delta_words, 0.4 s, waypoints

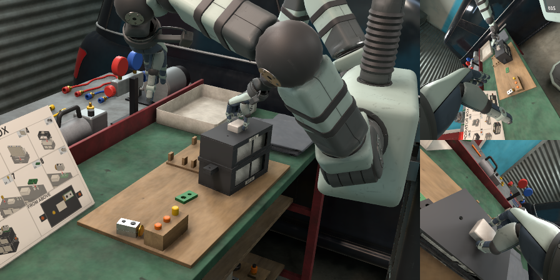R 118 669 1608, 0 100 1, -80 -1 60, 22, tips 12 14 104, 13 59 105, 5 38 53, -8 36 47. L -82 366 1039, 0 100 1, -12 1 -99, 81, tips 13 10 103, 18 -89 104, 3 -89 105, -11 -90 102. Camera 859, 2 41 91, 100 -6 0

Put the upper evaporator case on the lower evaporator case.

R up 15 near 1 tipaway 0 open 2t500499500i500502500m500500500r500500500 L right 0
